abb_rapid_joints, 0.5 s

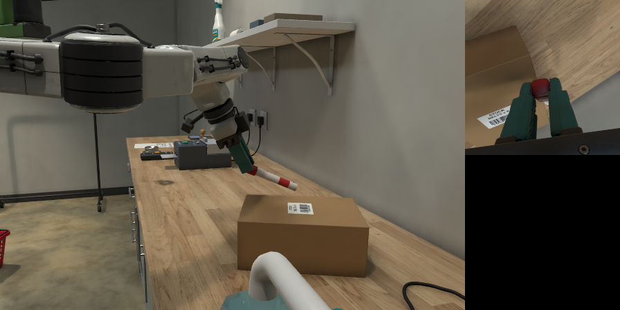R joints -14 85 -85 83 -116 74 -100, 677 538 173, 28 38 -88, -37 89 27, 19. Torso joints 509. Camera 1070 -243 361, -47 86 -19, 88 48 0
MoveAbsJ [-14.3,85.0,-85.0,83.4,-115.7,74.0,-99.6], vmax, fine, tool0;
g_MoveTo 18.6;
Set_torso [508.9];

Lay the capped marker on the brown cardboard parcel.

MoveAbsJ [-1.7,86.7,-91.5,92.5,-125.7,63.3,-113.6], vmax, fine, tool0;
g_MoveTo 0.2;
